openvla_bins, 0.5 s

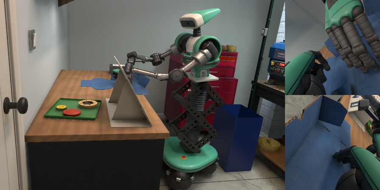R -101 -105 1905, -22 95 23, 12 26 -96, 96, tips 13 -14 122, 20 105 125, 4 104 125, -12 107 122, -28 105 102. L -195 -101 1830, -41 73 54, 29 67 -68, 30, tips 16 -15 107, 16 -78 107, 6 -43 74, -10 -40 66, -21 -39 59. Base. Camera 1303, 8 -96 -28

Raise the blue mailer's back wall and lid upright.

128 128 128 128 128 128 255 128 128 128 128 128 128 128 128 128 128 128 128 128 128 128 137 113 76 106 116 144 80 128 127 128 128 128 128 128 128 128 128 128 128 128 128 128 128 128 128
